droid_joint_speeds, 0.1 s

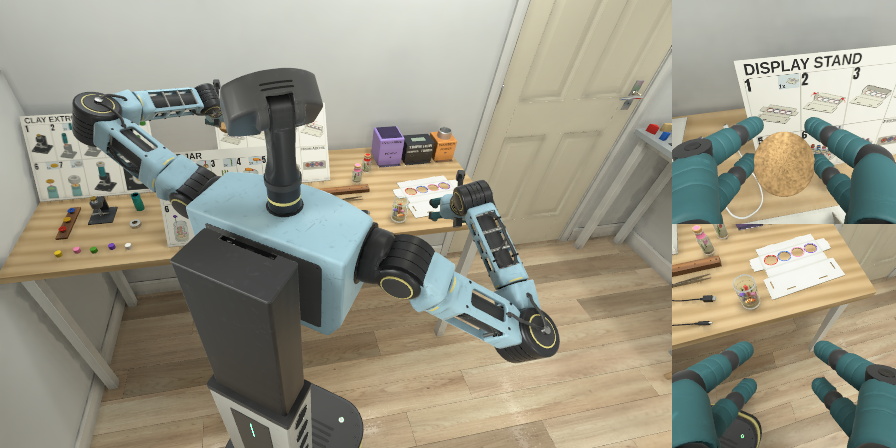R joints 7 63 1 135 61 -77 111, 472 -261 1072, 61 22 -76, 34 -94 0, 50, tips 18 -33 131, 19 33 131, -19 33 131, -19 -33 131. L joints 10 115 -17 112 -114 45 -25, 524 517 1144, 68 34 -65, 45 -89 0, 33, tips 19 25 131, 19 -25 132, -19 -31 132, -19 32 132. Torso joints 753. Base. Camera -411 -304 1771, 68 29 -68, 42 -91 3

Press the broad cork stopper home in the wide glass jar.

[-0.06, 0.01, 0.06, 0.02, 0.01, 0.01, -0.01, 0.55, 0.000, 0.000, 0.000, 0.000, 0.000, 0.000, 0.000, 0.000, 0.000, 0.000, 0.000, 0.000, 0.04, 0.02, -0.04, 0.03, 0.00, 0.00, 0.02, 0.70, 0.000, 0.000, 0.000, 0.000, 0.000, 0.000, 0.000, 0.000, 0.000, 0.000, 0.000, 0.000, 0.000, 0.002, -0.018, 0.00]
